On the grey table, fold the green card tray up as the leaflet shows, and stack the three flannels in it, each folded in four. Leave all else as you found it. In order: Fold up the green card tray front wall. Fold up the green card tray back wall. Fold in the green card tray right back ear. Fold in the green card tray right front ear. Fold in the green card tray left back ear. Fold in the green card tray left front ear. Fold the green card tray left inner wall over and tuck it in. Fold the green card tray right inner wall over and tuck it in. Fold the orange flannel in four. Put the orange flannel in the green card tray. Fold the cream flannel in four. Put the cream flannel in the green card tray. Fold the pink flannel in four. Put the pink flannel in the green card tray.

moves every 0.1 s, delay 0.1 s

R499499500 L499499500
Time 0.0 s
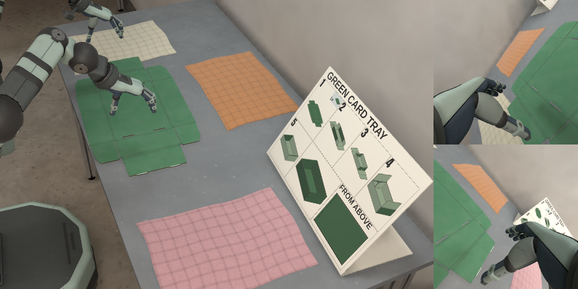C542 R449697501500600500595500532080t513490603i518589604m503590605r489590602e398651435 L417701592499600500405499468081t513510603i518411604m503411605r489410602e340648620

R499500500 L499500500
hold
Re502498499 Le502498501
hold
Re503495499 Le503494502
Re504494499 Le503493503
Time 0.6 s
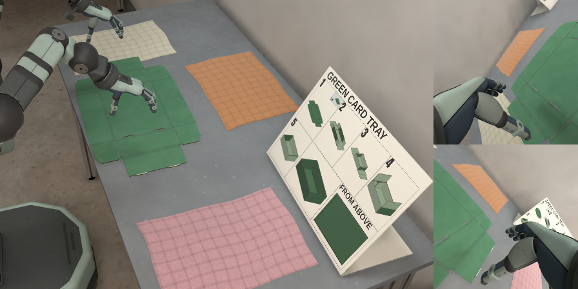C542 R449697501500600500595501532080t513490603i518589604m503590605r489590602e399650435 L417701592499600500405499468081t513510603i518411604m503411605r489410602e341647621

Re504492498 Le504492503
Re504493498 L499501500e504492503
Re504492498 Le504491503
Re505490498 Le505490504
Re506489498 Le506489504
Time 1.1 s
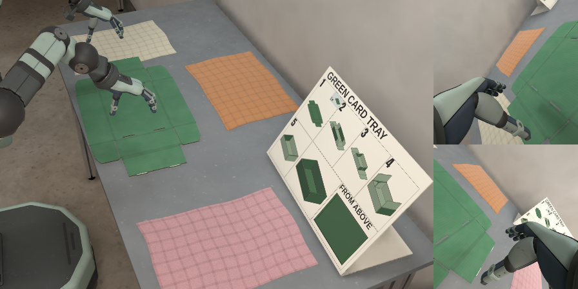C542 R449697501500600500595501532080t513490603i518589604m503590605r489590602e401646434 L417701592499600500405499468081t513510603i518411604m503411605r489410602e343642623

R499500500e506489498 Le507488504
Re506488499 Le507487504
Re507487499 Le508486504
Re507487499 L499500500e508486504
Re507487499 Le509486503
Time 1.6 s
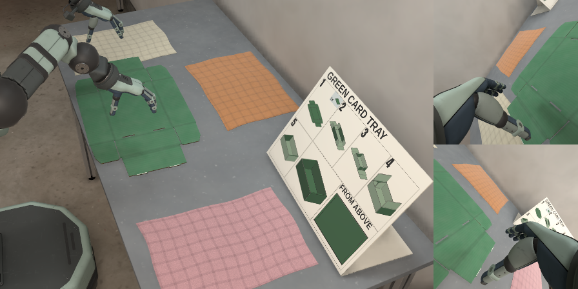C542 R449697501500600500595501532080t513490603i518589604m503590605r489590602e404639433 L417701592499600500405499468081t513510603i518411604m503411605r489410602e346635625

Re507487500 Le509486503
R498500500e508487500 L499500500e509486503
Re508487501 Le510486503
Re508486501 Le510487503
Re508486501 Le511487502
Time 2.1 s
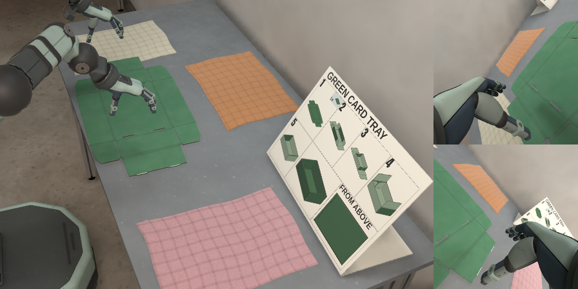C542 R449698501500600500595501532080t513490603i518589604m503590605r489590602e407633433 L417701592499600500405499468081t513510603i518411604m503411605r489410602e350629626

Re508487502 Le511487502
Re508487502 Le511488502
Re508488502 Le511488502
Re508488502 Le511489502
Re508488503 Le511489502
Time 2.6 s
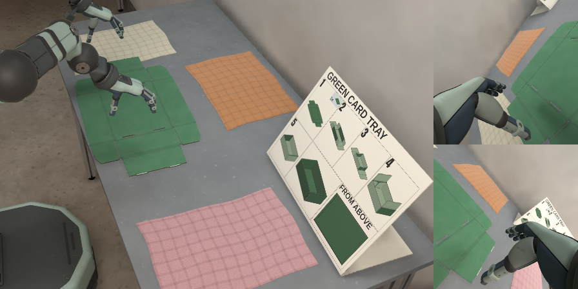C542 R449698501500600500595501532080t513490603i518589604m503590605r489590602e412625434 L417701592499600500405499468081t513510603i518411604m503411605r489410602e356620627

Re508488503 Le511490501
Re508489503 L500499500e511490501
R498500499e508490503 Le511491501
Re508490503 Le511492502
Re509490503 Le511492502
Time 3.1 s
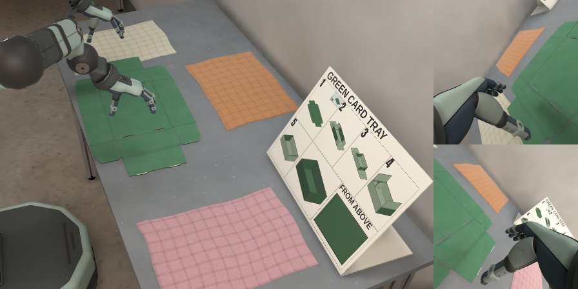C542 R449698501500600500595501532080t513490603i518589604m503590605r489590602e416618436 L418701592499600500405499468081t513510603i518411604m503411605r489410602e362615627

Re509490504 Le511491501
R499499500e509490504 Le510492501
Re508492503 Le509494501
Re507493503 Le508495501
Re505494502 Le506496501
